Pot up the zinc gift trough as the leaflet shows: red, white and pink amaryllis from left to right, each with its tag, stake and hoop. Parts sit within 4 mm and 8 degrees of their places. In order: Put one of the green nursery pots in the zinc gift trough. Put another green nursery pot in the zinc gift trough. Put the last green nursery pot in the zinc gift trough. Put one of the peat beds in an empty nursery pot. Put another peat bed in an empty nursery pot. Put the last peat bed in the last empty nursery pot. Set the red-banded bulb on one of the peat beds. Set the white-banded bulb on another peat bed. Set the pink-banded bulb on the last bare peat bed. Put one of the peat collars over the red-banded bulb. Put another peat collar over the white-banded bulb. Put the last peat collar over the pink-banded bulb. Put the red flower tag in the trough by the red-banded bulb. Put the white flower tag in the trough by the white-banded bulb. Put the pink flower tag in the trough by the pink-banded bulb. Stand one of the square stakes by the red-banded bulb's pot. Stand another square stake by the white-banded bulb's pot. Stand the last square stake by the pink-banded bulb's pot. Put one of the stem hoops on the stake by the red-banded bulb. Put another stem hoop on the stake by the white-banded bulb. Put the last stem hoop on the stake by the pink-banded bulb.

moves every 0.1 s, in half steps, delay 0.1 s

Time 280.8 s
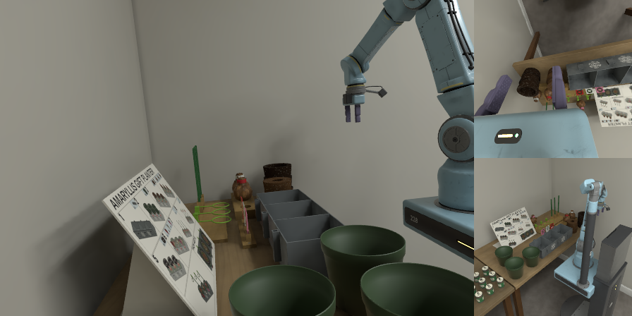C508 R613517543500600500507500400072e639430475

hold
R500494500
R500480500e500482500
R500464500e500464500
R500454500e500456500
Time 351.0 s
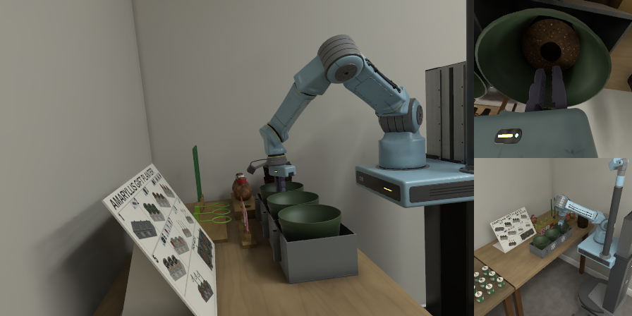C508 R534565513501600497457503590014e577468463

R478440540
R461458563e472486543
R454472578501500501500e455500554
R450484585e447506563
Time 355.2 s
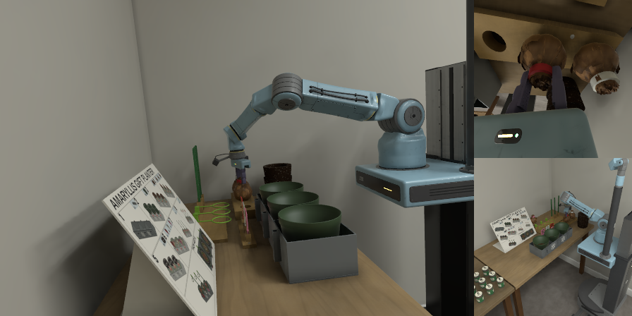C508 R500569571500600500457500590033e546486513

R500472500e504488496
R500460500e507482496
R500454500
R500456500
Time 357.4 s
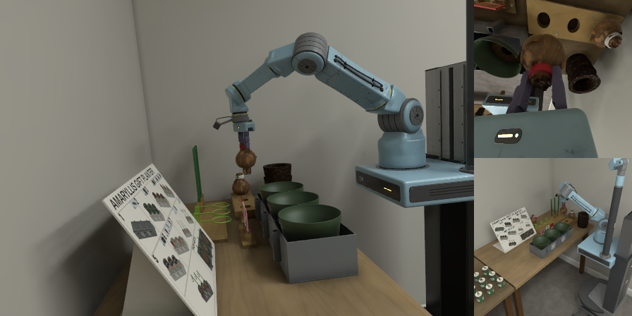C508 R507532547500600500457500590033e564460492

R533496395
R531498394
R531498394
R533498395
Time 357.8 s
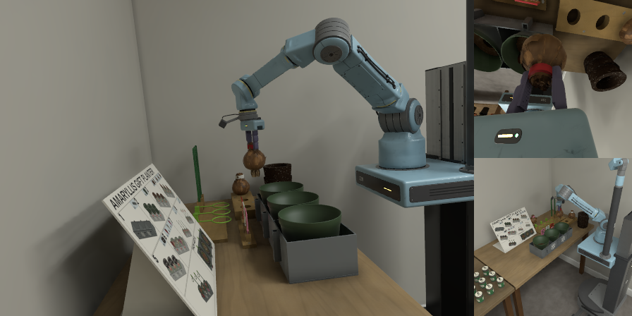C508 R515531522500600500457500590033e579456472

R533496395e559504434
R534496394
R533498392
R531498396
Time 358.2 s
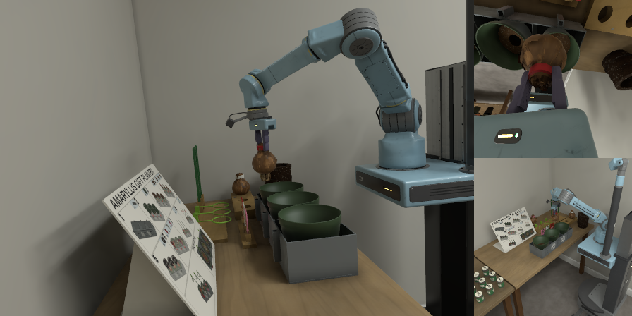C508 R522530498500600500457500590033e592457458

R531498396
R533498395
R533498395
R533498395
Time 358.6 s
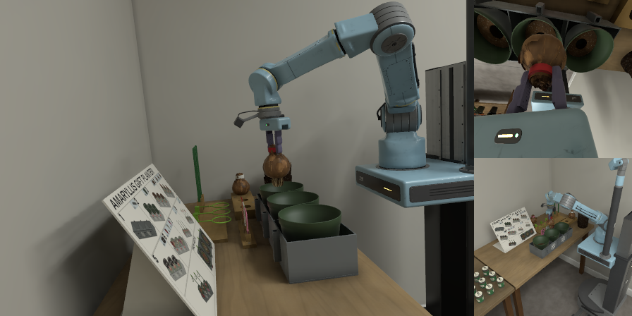C508 R529530475500600500457500590033e605460448

R531498396
R531502396
R531506396
R527510409
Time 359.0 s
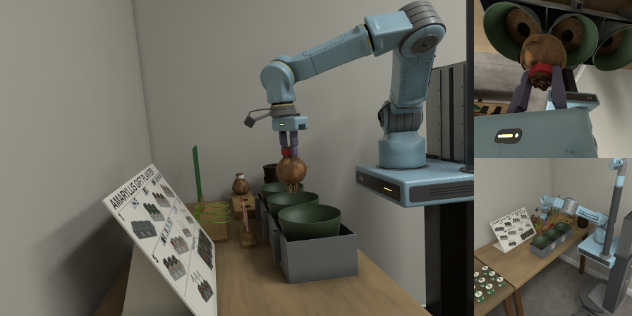C508 R536530452501600500457500590033e616464441

R523514428e527530476
R514516455
R507514476
R503508491
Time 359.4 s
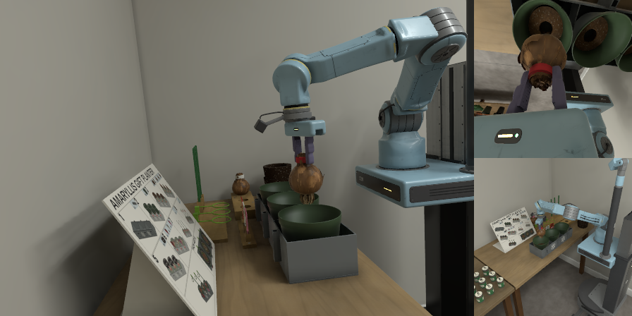C508 R540533439501600501457500590033e620469437

R501502499
hold
hold
R500506500
R500518500500502500500
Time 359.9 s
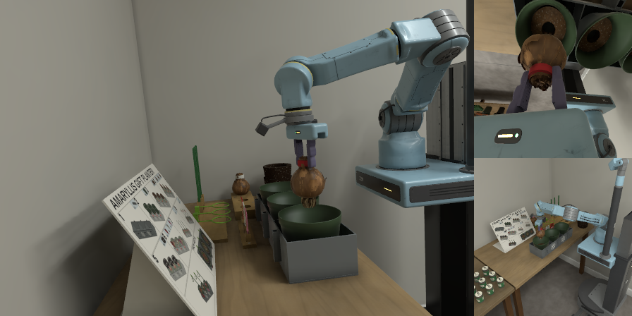C508 R541535438501600500457500590033e621470436

R501536501
R501552501
R501568501
R500578500
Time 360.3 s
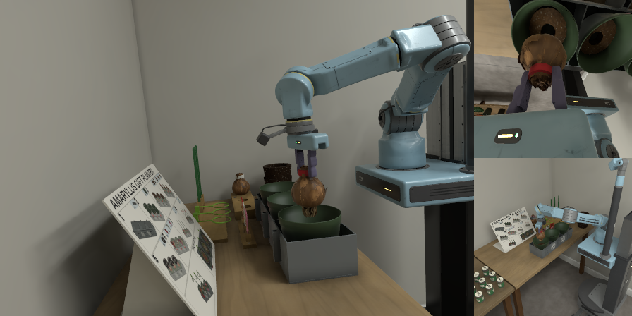C508 R541544438501600500458500591033e620476434

R500570500
R500556500
R500544500499500499500
R500540500
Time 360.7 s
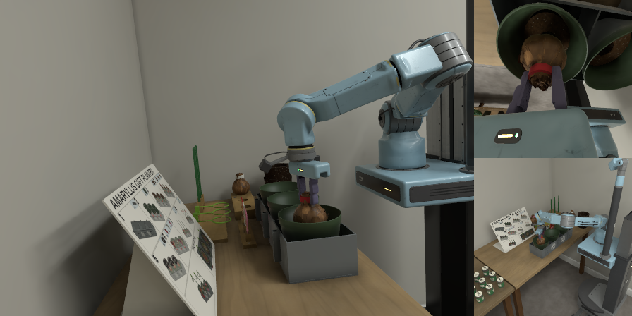C508 R541559438501600500458500591033e618485431

R501530501
R500520500500500500514
R500510500
R500504500
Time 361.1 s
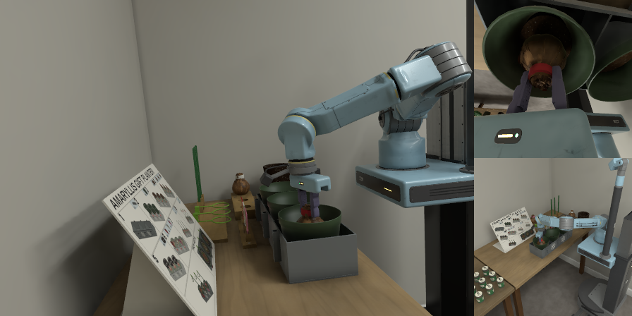C508 R541565438501600500458500591035e617488430

hold
hold
hold
R499492504
R496480510e497492503
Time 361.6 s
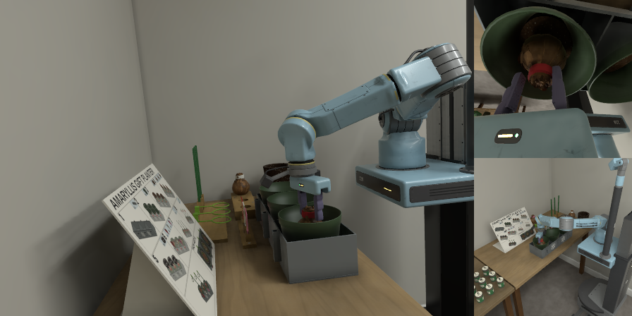C508 R541565438501600500458500591047e617488430

R495460514500498500500
R495446517500494500503
R488446541500488500500
R478460571500484500500
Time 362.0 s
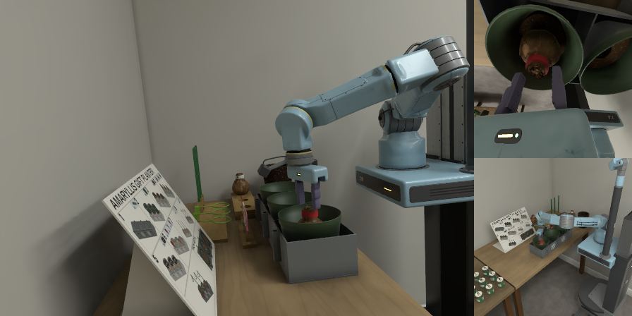C508 R540556442501600500455501589050e616480433

R471476589500484500500
R470486597500482500500
R470492602500480500500
R469496604500480500500e441478537
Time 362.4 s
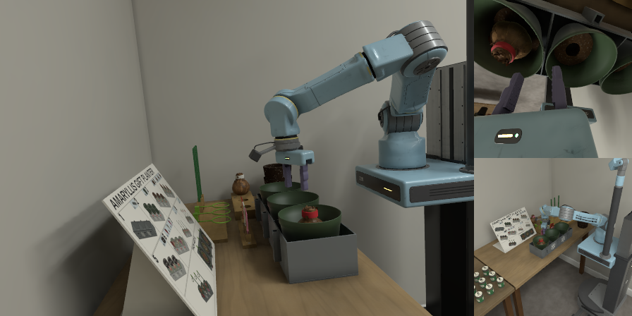C508 R534551461501600500443501582050e605471441

R469500604501480499500e438484540
R467502602503482500500
R467502605500482500500
R469500604499480501500
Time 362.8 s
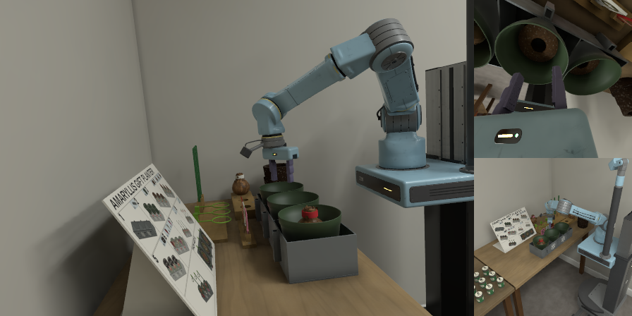C508 R527551484501600500432500573050e591467452

R469502601500480500500
R470502599500482500500
R469502604500482500500
R470500602500480500500e441498566
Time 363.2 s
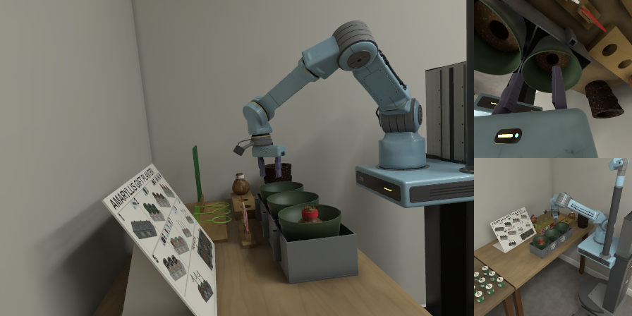C508 R521551504501600500423501564050e581464462

R469500601500480500500
R469502601500482500500
R467502605501482501500
R469502604501480501500
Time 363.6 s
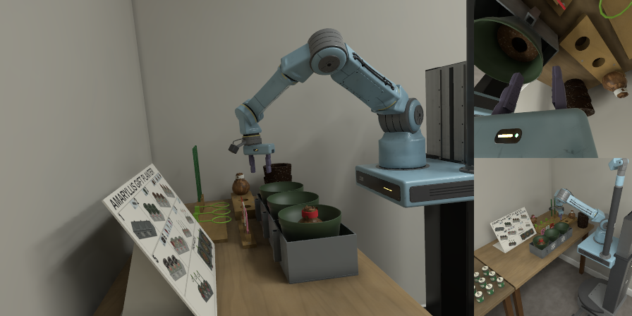C508 R513552529501600500413501550050e565464483

R469502601500480500500
R469500601500482500500
R472502601500482500500e464516582
R470502602500480500500e466522584
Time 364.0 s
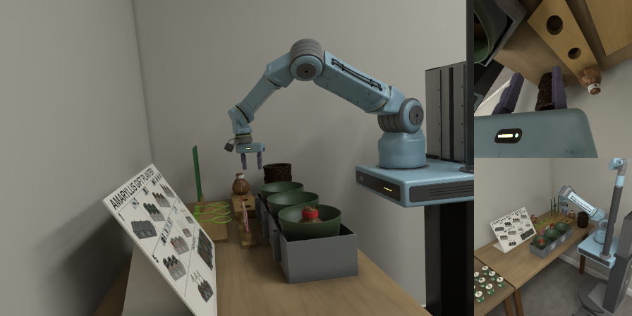C508 R507552549501600500408500538050e559465497

R469504604500480500500e469526589
R469504604500480500500e474526592
R469506601499480501500e477532592
R469508598499482501500
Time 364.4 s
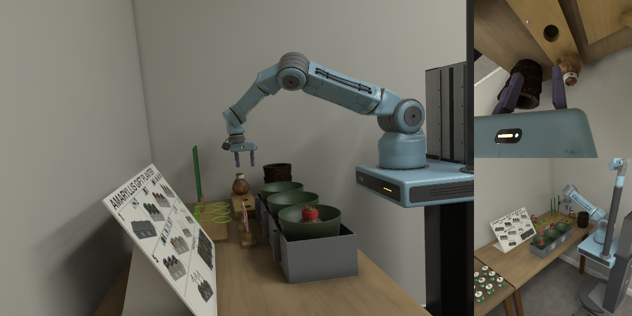C508 R500553574501600500402501522050e551473522

R476516582500484500500
R481518568501488501500
R486518545501490501500
R493516524
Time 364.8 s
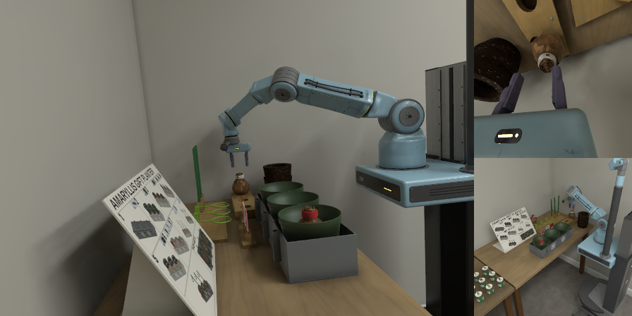C508 R495556592500600500401500511050e548480537

R496510507
hold
hold
hold
R501510499500498500500
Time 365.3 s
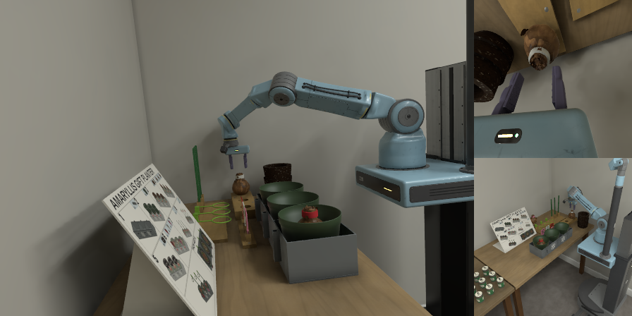C508 R494558593500600500400500509050e548481538

R503522497
R503538497
R506546497
R507540498
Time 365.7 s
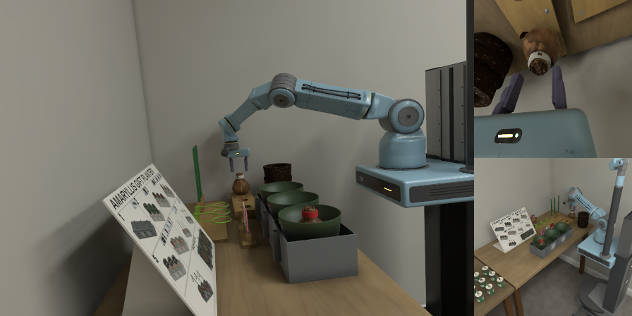C508 R495564593500600500400500508050e547485538

R507528498
R504514499
hold
hold
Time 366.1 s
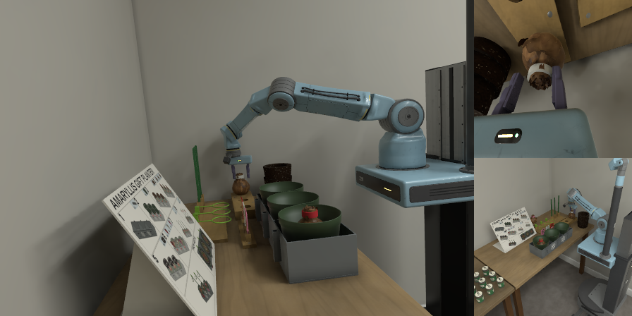C508 R496569593500600500400500508050e546486538

R500498500500500500479
hold
hold
hold
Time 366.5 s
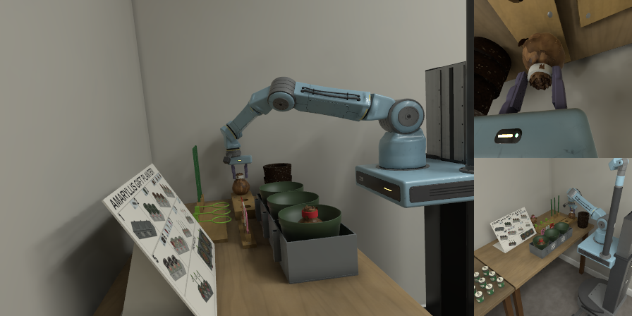C508 R496568593500600500400500508033e546486537

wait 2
R499500501500500500495
R499494501
R500486500
R500472500
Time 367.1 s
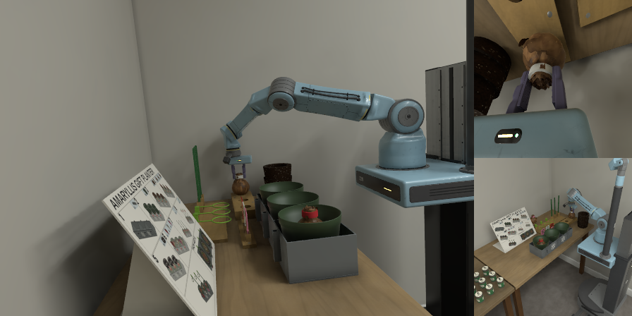C508 R496568593500600500400500509033e547485538

R500462500
R500454500
R500456500
R501468501
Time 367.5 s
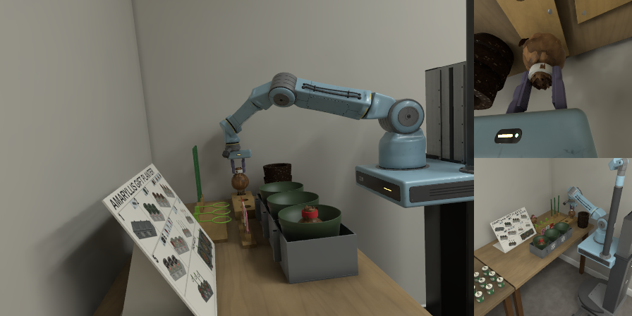C508 R496561593500600500400500509033e548481537

R500480500
R500490500
hold
hold
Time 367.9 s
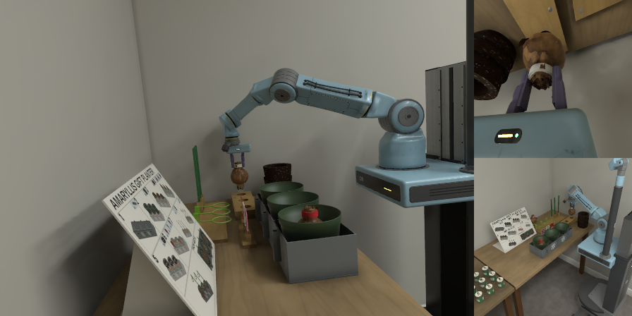C508 R496556593500600500400500508033e549479537

hold
hold
R501488499500502500500
R503476494500504500500
R507458484500510500500e505478477
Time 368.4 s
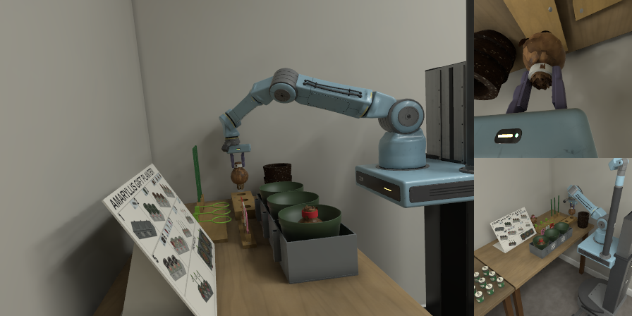C508 R496555593500600500400500509033e549477536

R510444470500514500500
R518440445500518500500
R529444425500522500500
R533454412500524500500
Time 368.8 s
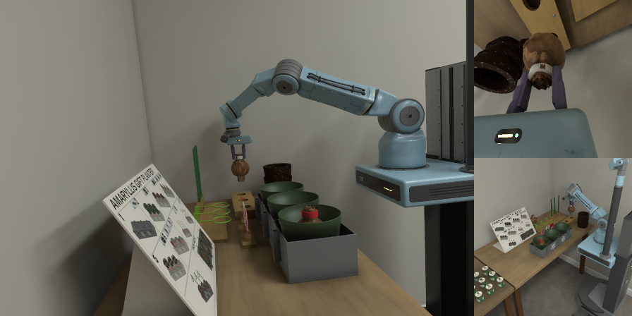C508 R499544584500600500402500521033e553467524

R534464405500524500500
R536472401499522499500
R537478399499522499500e537472408
R536482401501524499500e540478408
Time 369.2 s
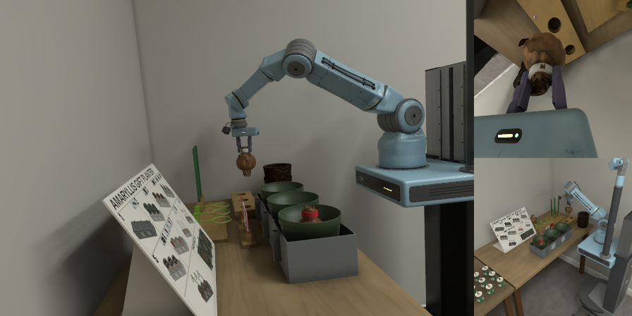C508 R507536563500600500407500538033e561458505

R536482401501524499500e546478413
R537482399500524500500e548480416
R536482401500522500500e550484420
R536482401499522499500e556488423
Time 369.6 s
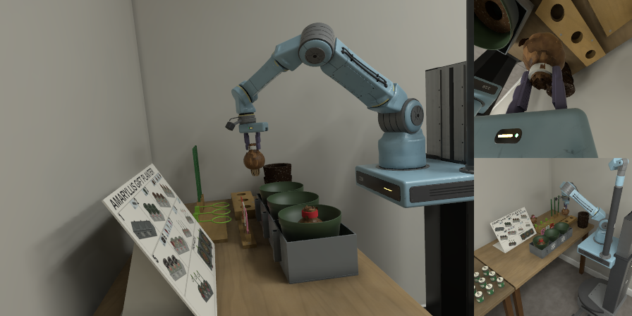C508 R514533541500600500416500554033e571454486

R537482399499524499500e560492424
R537484399500524500500
R536482401500524500500
R537482399500524500500
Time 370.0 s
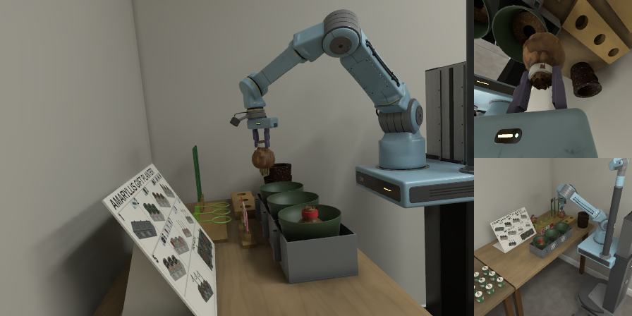C508 R522529519500600500427500568033e585453469

R536484401499522499500
R536488401499522499500
R536490401500524500500
R536500403500522500500
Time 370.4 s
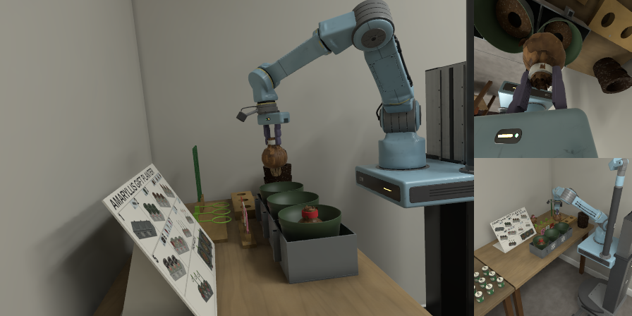C508 R530526497500600500440500580033e599454456

R536510403500522500500e559534440
R527526423500520500500
R519536446500516500500
R510534473499510499500
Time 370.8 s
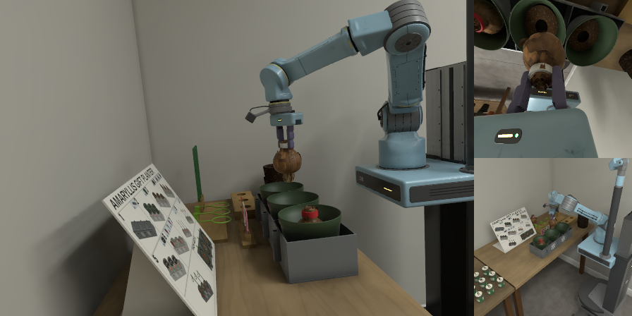C508 R537530478500600500453500589033e609462444

R506524489499506499500
R500512497
hold
R500498500500500500500
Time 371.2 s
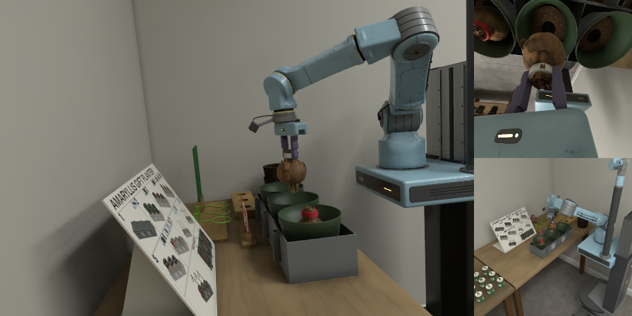C508 R538534476501600500457501590033e609465443

hold
R500500500
R499508501
R499518501
R500534500
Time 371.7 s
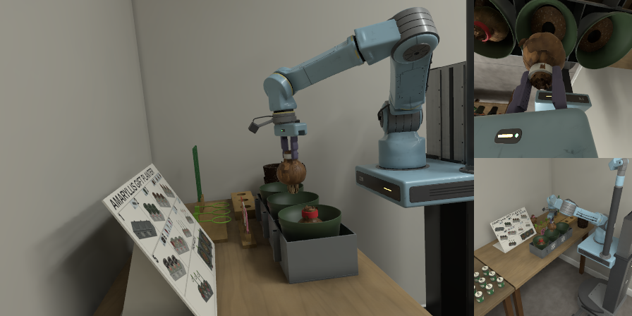C508 R537536476501600500457501590033e609466442

R500552500
R499568501
R500576503
R501570501
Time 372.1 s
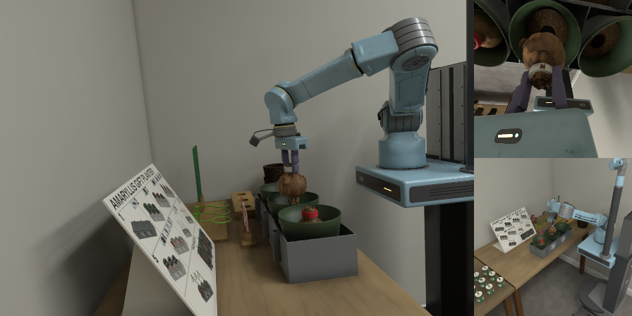C508 R537549476501600500457501590033e605475439

R501558499500500500500
R500546500e490544487
R500538500e493536490
R500530500e494522494
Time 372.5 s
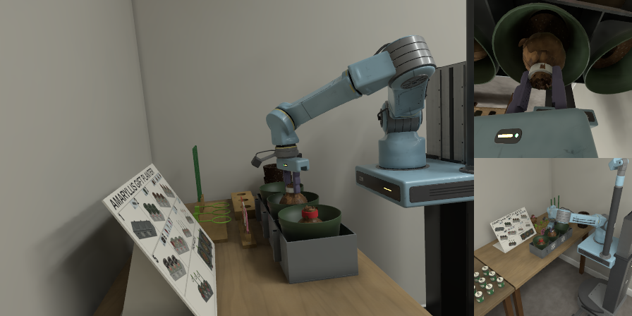C508 R537561476501600500457500590033e603484436

R500520500500500500514
R500510500
hold
hold
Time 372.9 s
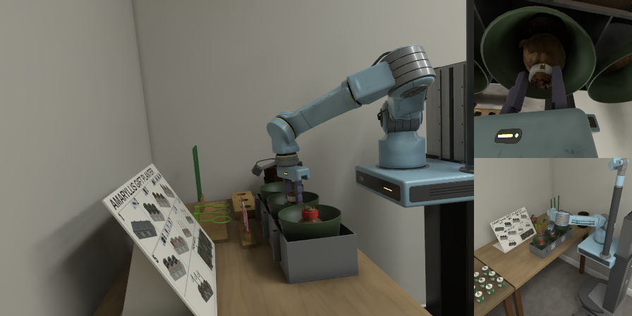C508 R537565476501600500457500590047e602486436

hold
hold
R499492504
R496482510
R489464511499502501500
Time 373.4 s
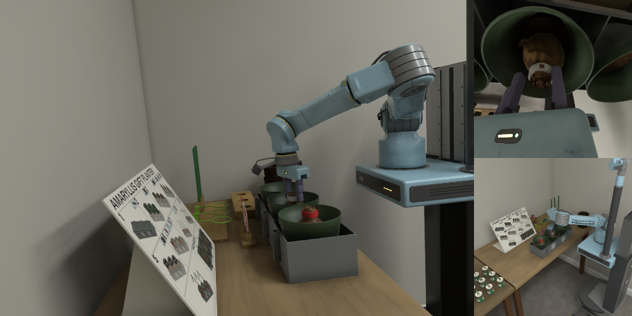C508 R537563477501600500457500590047e602485437

R477452509499502504503
R449460515497502509500
R420474522493504513500
R401486529493506516500
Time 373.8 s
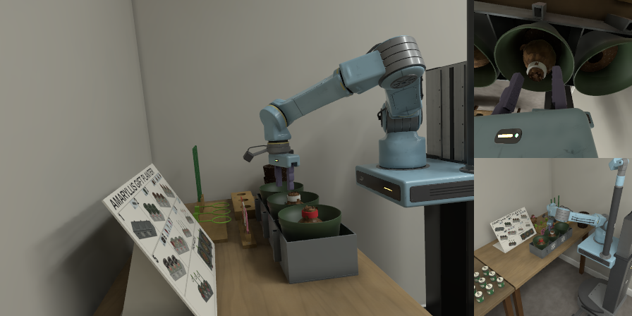C508 R526555480494600497459500591050e595480442

R396490530493506518500
R390494532493506518500e428528539
R390498532492504517500e428534542
R391500531493504518500e433528546
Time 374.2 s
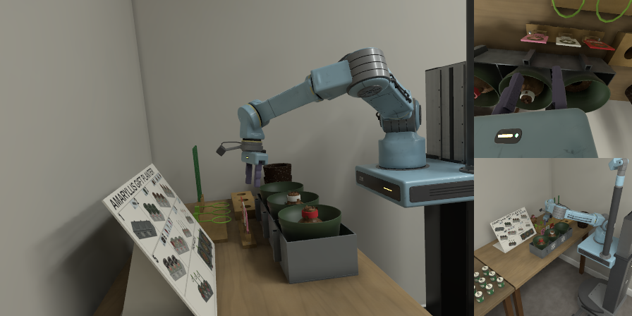C508 R503553488482598492464500593050e580485451

R391498531493506518500e436528549
R391498531492506520500e436534552
R393500532493504521500
R392500534495504520500
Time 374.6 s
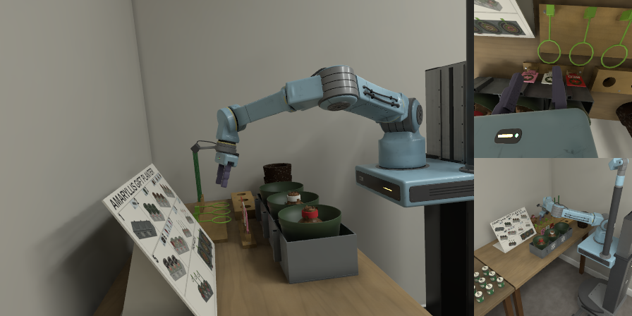C508 R479553495468594489468500595050e566492462

R391500531493506518500
R391504531493506518500
R396506530495504520500e447548574
R407512527496504518500
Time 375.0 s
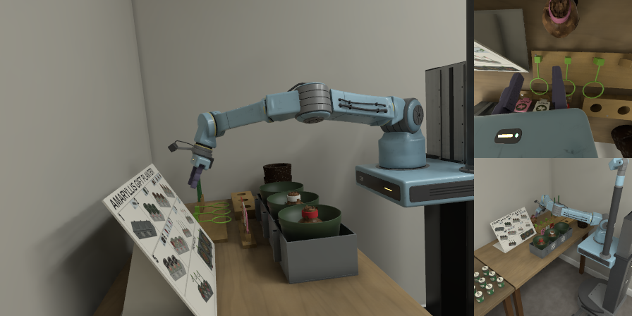C508 R456553502455588487472500596050e554501478

R425516522496504516500
R451516513496502510500
R473516507497502506500
R489512500499500504500
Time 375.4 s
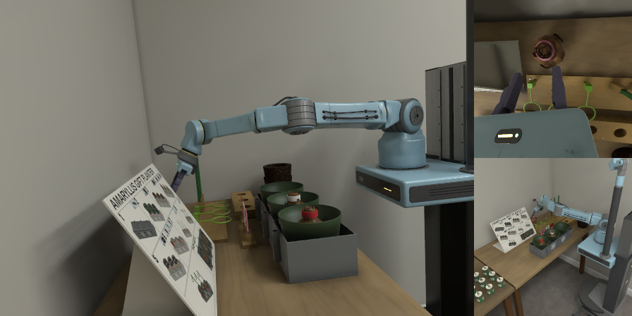C508 R445556505449585486474500597050e548507489

hold
hold
hold
R494506500
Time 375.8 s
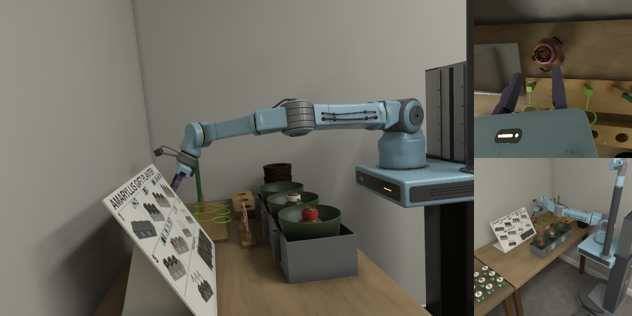C508 R444557505448584485474500596050e548507489

R487516502
R477528503
R472538500
R473542496
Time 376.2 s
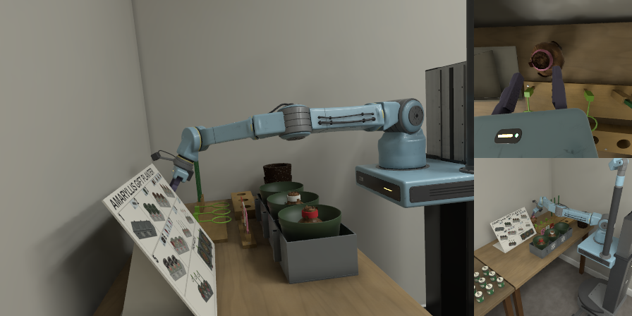C508 R440562506448584486474500596050e546513496

R476540490
R483528489
R489520492
hold
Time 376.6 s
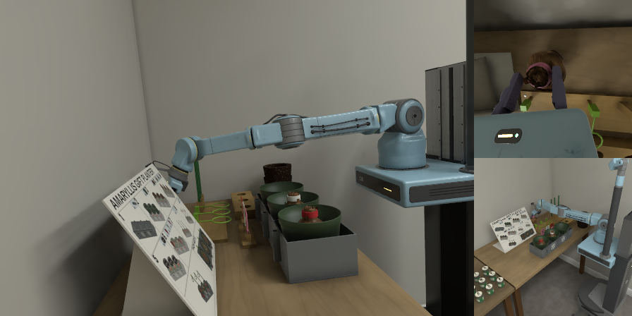C508 R436569504448584486474500596050e544518504

hold
hold
R500500500500500500479
R500500500
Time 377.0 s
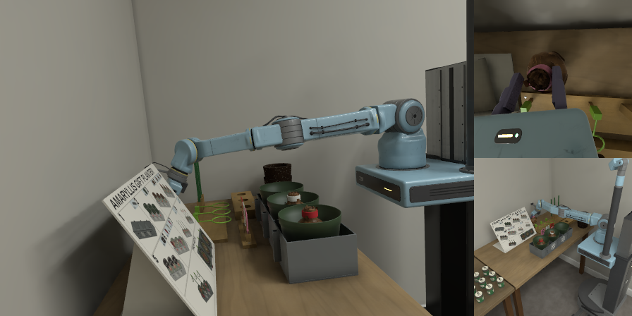C508 R435569503448584485474500596047e543519507

hold
hold
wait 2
R500498500500500500494
R500494500
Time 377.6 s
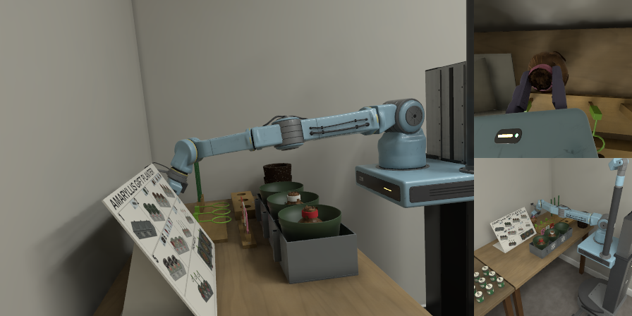C508 R436569503448584486474500596033e543519506

R500486500
R500472500
R501460499
R501454499
